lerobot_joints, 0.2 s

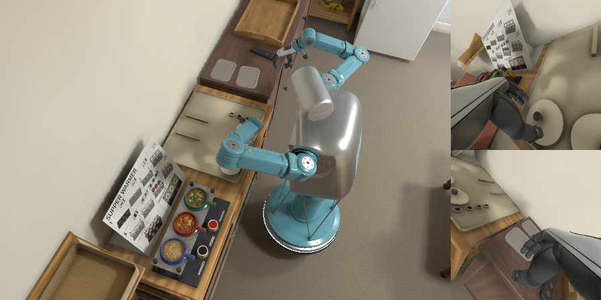R joints 117 119 -80 135 96 -71 7, 355 -438 178, 0 0 -100, 99 16 0, 37, tips 15 21 124, 24 73 125, 7 73 125. L joints 125 23 -115 131 80 -100 160, 432 156 79, 0 0 -100, -58 -82 0, 62, tips 15 -8 124, 21 -85 125, 4 -86 125. Torso joints 165. Base. Camera 172 1103 1579, 17 -54 -82, -94 -33 3
{"right_j1.pos": 117.1, "right_j2.pos": 119.2, "right_j3.pos": -80.2, "right_j4.pos": 134.6, "right_j5.pos": 95.7, "right_j6.pos": -71.3, "right_j7.pos": 7.0, "right_grip.pos": 39, "right_thumb_x.pos": 15.3, "right_thumb_y.pos": 20.7, "right_thumb_z.pos": 124.2, "right_index_x.pos": 24.0, "right_index_y.pos": 72.8, "right_index_z.pos": 125.0, "right_middle_x.pos": 6.8, "right_middle_y.pos": 73.0, "right_middle_z.pos": 125.1, "left_j1.pos": 125.2, "left_j2.pos": 22.7, "left_j3.pos": -114.7, "left_j4.pos": 130.8, "left_j5.pos": 80.5, "left_j6.pos": -100.5, "left_j7.pos": 159.6, "left_grip.pos": 65, "left_thumb_x.pos": 15.4, "left_thumb_y.pos": -8.1, "left_thumb_z.pos": 124.4, "left_index_x.pos": 21.2, "left_index_y.pos": -85.2, "left_index_z.pos": 125.5, "left_middle_x.pos": 3.9, "left_middle_y.pos": -85.7, "left_middle_z.pos": 125.2, "t1.pos": 165.1, "forward.pos": 0.0, "left.pos": 0.0, "turn_left.pos": 0.0}

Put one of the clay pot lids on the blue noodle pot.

{"right_j1.pos": 117.1, "right_j2.pos": 119.2, "right_j3.pos": -80.2, "right_j4.pos": 134.6, "right_j5.pos": 95.7, "right_j6.pos": -71.3, "right_j7.pos": 7.0, "right_grip.pos": 39, "right_thumb_x.pos": 15.4, "right_thumb_y.pos": 20.5, "right_thumb_z.pos": 124.2, "right_index_x.pos": 24.0, "right_index_y.pos": 73.0, "right_index_z.pos": 125.1, "right_middle_x.pos": 6.8, "right_middle_y.pos": 73.0, "right_middle_z.pos": 125.1, "left_j1.pos": 124.4, "left_j2.pos": 22.7, "left_j3.pos": -115.4, "left_j4.pos": 130.6, "left_j5.pos": 79.4, "left_j6.pos": -100.2, "left_j7.pos": 159.8, "left_grip.pos": 55, "left_thumb_x.pos": 15.4, "left_thumb_y.pos": -13.1, "left_thumb_z.pos": 124.4, "left_index_x.pos": 21.2, "left_index_y.pos": -80.2, "left_index_z.pos": 125.5, "left_middle_x.pos": 3.9, "left_middle_y.pos": -80.7, "left_middle_z.pos": 125.2, "t1.pos": 165.1, "forward.pos": 0.0, "left.pos": 0.0, "turn_left.pos": 0.0}
